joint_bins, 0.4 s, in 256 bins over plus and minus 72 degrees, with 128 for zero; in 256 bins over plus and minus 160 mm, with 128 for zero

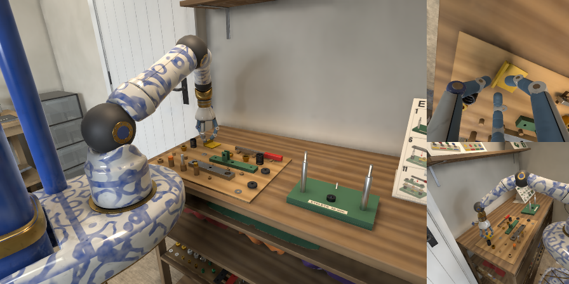R joints -11 61 36 70 -36 60 136, 561 300 47, 0 1 -100, 8 -100 -1, 30, tips 0 -22 146, 20 11 146, -20 12 146. Torso joints 534. Base. Camera -104 -559 464, 59 72 -38, 76 -65 -6

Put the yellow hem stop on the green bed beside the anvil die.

127 130 127 128 128 126 128 34 128 127 129 130 129 129 127 128 129 128 128 128 128
